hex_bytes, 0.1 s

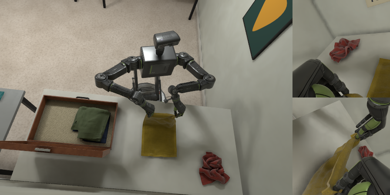R 147 1299 499, -2 96 -27, 100 2 -3, 0, tips 15 40 124, 22 54 127, 5 46 121, -12 47 122, -27 49 110. L 371 1298 486, -2 96 -26, -70 17 69, 0, tips 14 -39 125, 20 -54 126, 1 -50 126, -12 -47 122, -28 -49 109. Base. Camera 1516, 9 90 44, 99 -10 0

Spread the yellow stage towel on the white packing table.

89680285D8138387FAFFF80080080080080080080080080080080080080080080078A85D8567DD7DE7F4FFF800800800800800800800800800800800800800800800800800800
